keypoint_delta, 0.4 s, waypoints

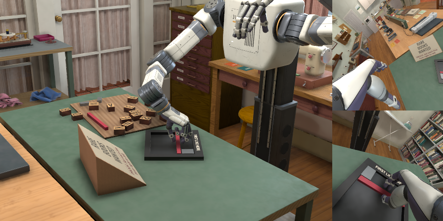R 52 712 1485, 0 100 0, 100 0 -1, 20, tips 15 30 124, 24 64 125, 6 65 125, -10 40 66, -22 39 59. L 245 244 1220, 0 100 0, 80 0 60, 96, tips 15 12 123, 21 -106 124, 4 -106 125, -13 -107 122, -28 -104 102. Base. Camera 744, 0 37 93, 100 -1 0

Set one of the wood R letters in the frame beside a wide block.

R496476511469501510532501491t500484500i500516500m500516500r500500500l500500500 L500500500 B500500500
